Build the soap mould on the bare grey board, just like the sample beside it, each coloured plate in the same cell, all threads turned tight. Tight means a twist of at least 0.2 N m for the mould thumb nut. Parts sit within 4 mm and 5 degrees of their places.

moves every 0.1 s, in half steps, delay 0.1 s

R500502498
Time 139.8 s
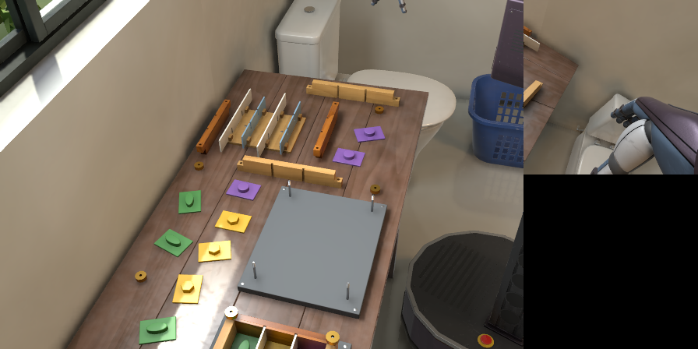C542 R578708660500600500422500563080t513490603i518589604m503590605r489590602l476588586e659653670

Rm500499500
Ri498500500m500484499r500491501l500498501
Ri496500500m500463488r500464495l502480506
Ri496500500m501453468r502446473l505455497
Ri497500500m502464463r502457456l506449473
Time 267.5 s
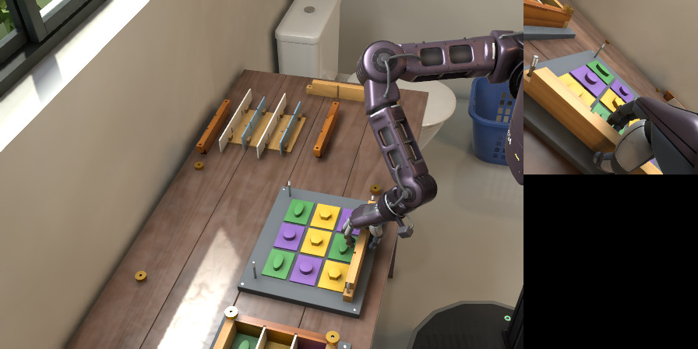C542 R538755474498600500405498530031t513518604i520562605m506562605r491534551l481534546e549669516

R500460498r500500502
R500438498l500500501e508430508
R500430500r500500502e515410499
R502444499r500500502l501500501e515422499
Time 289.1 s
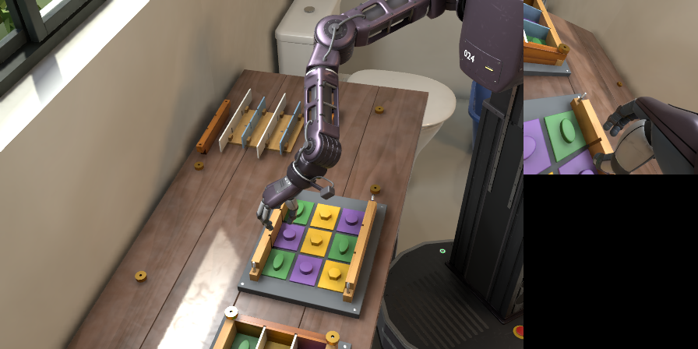C542 R493740479498600501402499482031t513517604i520561605m506561605r491534555l482533550e528671545

Re503540519
Re506540518
R504490507500496500500e498524526
R508470518500486500500
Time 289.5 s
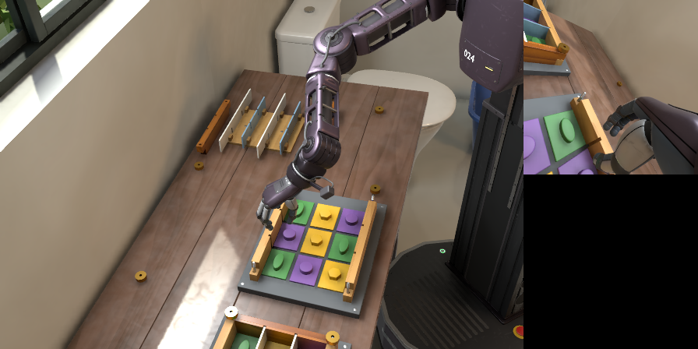C542 R493740479499600501402499481031t513517604i520561605m506561605r491534555l482533550e529677547

R513464538500472502500
R520480562500456500500
R526498578500444500500
R528508585500440498500
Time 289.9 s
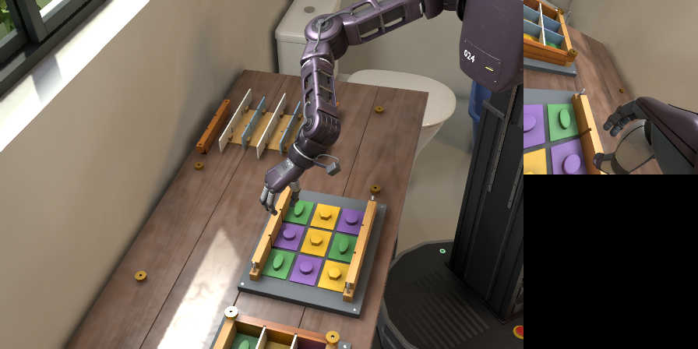C542 R496735488498600501408498460031t513517604i520561605m506561605r491534555l482533550e526676560

R530510586500438498500e493474620
R531510584500438498500e501470614
R529510581500438500500e507466605
R529512583500438498500e512460596
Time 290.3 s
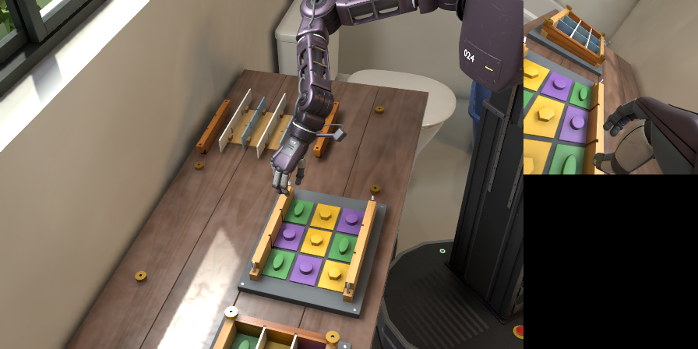C542 R501736505498600500433499426031t513517604i520561605m506561605r491534555l482533550e524673584

R529512583500438498500e513454581
R529512583500440498500e514450569
R529510583500440498500e514450559
R526510580500442498500
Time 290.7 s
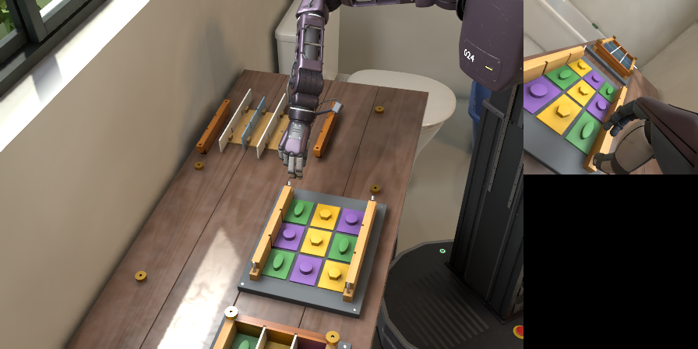C542 R507738522499600500469499405031t513517604i520561605m506561605r491534555l482533550e527666600

R524510578500444500500
R524510580500444500500
R527510581500440500500e532512555
R527510581500438500500
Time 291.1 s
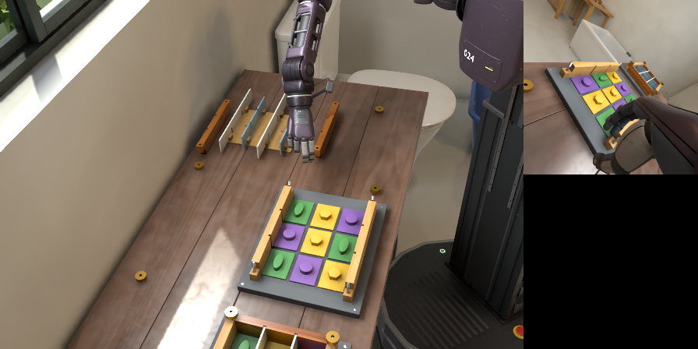C542 R513740540499600499512499401031t513517604i520561605m506561605r491534555l482533550e533663613

R527510581500438500500
R527510581500438500500
R527510583502438500500
R527510583502438500500
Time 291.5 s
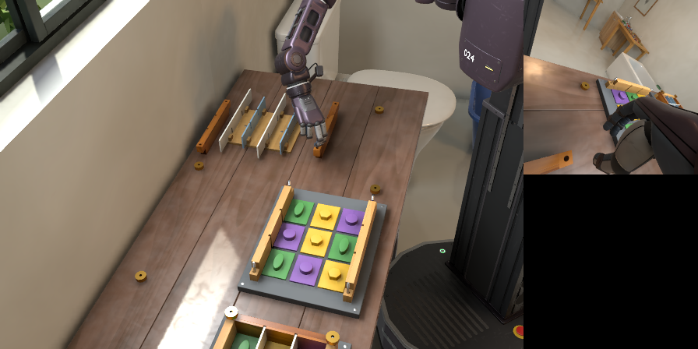C542 R518741554500600498547499412031t513517604i520561605m506561605r491534555l482533550e537665619

R527512583502440500500
R527512583502438500500
R527514583502438500500e511490515
R527516583502440500500
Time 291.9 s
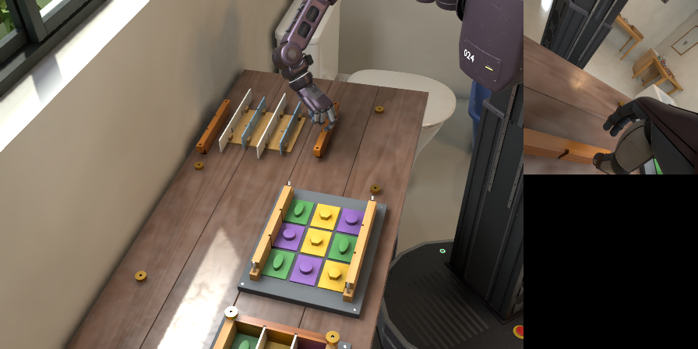C542 R523743571500600499579499439031t513517604i520561605m506561605r491534555l482533550e540665623

R523524574502446500500
R516540551504462501500
R510544527502478500500
R504530509
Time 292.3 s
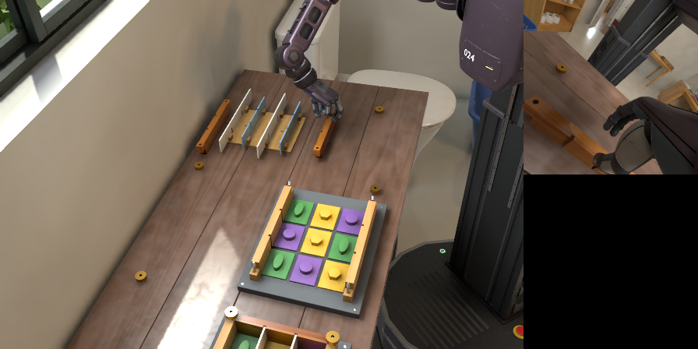C542 R527748584500600499594500467031t513517604i520561605m506561605r491534555l482533550e542665625

hold
hold
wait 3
R499502498
hold
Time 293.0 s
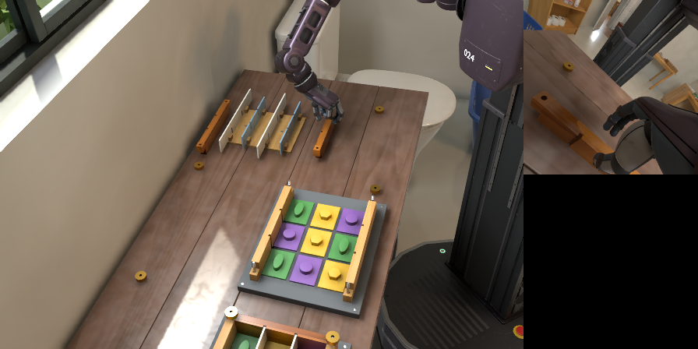C542 R527750584500600499595500469031t513517604i520561605m506561605r491534555l482533550e541667624

hold
R500500498
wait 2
R502524499502500500500
R504544499
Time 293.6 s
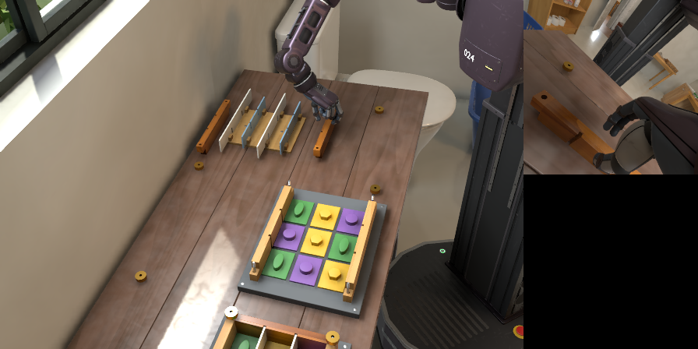C542 R527750584500600499595500468031t513517604i520561605m506561605r491534555l482533550e541667624

R504548499
R502534499
R500520498
hold
